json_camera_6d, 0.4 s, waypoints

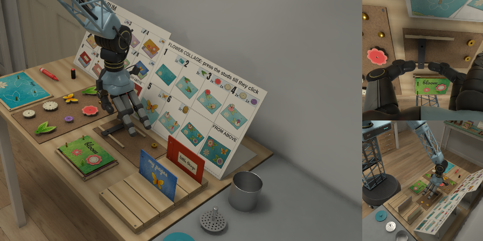R -216 -15 1317, -6 83 55, 70 43 -56, 27, tips 0 -28 158, 30 125 157, 0 22 160, -30 125 157. Base. Camera 1666, 10 -80 -59
{"arm": {"position": [-0.216, -0.015, 1.317], "rotation": [0.707, -0.353, 0.613, 0.704, 0.431, -0.564], "gripper": 0.027, "thumb": [0.000, -0.028, 0.158], "index": [0.030, 0.125, 0.157], "middle": [0.000, 0.022, 0.160], "ring": [-0.030, 0.125, 0.157]}, "base": [0.000, 0.000, 0.000]}

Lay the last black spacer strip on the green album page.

{"arm": {"position": [-0.216, -0.015, 1.317], "rotation": [0.707, -0.353, 0.613, 0.705, 0.431, -0.564], "gripper": 0.019, "thumb": [0.000, -0.023, 0.156], "index": [0.030, 0.123, 0.159], "middle": [0.000, 0.015, 0.157], "ring": [-0.030, 0.122, 0.160]}, "base": [0.000, 0.000, 0.000]}
